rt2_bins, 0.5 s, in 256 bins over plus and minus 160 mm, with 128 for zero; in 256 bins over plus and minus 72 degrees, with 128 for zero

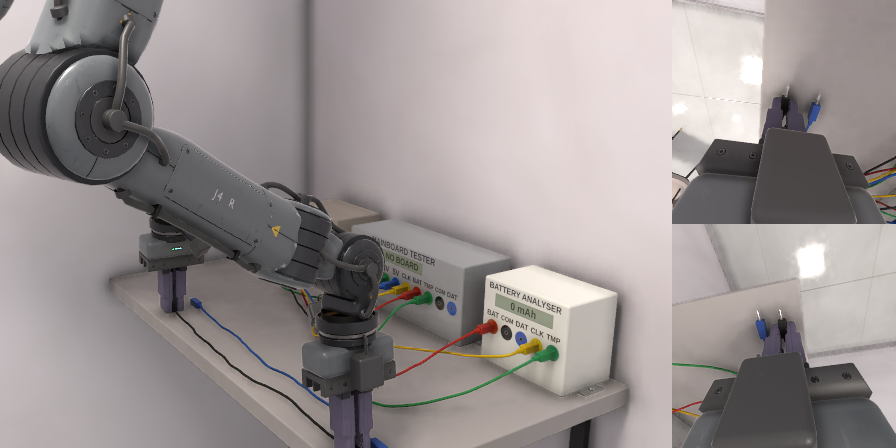R 193 -227 14, 0 -10 -99, -100 -6 0, 10. L 163 310 15, 0 10 -100, 100 2 0, 10. Base. Camera -226 -906 476, 49 84 -25, 87 -50 1

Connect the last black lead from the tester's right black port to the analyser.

0 129 136 155 128 128 128 255 129 115 156 128 128 128 255 128 128 128
